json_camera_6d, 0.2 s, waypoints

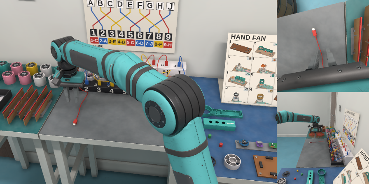R -267 29 1203, 0 83 56, -99 -6 8, 24. Base. Camera 1607, 0 -81 -59
{"arm": {"position": [-0.267, 0.029, 1.203], "rotation": [-0.101, 0.558, -0.824, -0.995, -0.057, 0.084], "gripper": 0.024}, "base": [0.000, 0.000, 0.000]}

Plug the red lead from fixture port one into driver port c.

{"arm": {"position": [-0.257, 0.052, 1.163], "rotation": [-0.077, 0.236, -0.969, -0.996, -0.052, 0.066], "gripper": 0.024}, "base": [0.000, 0.000, 0.000]}
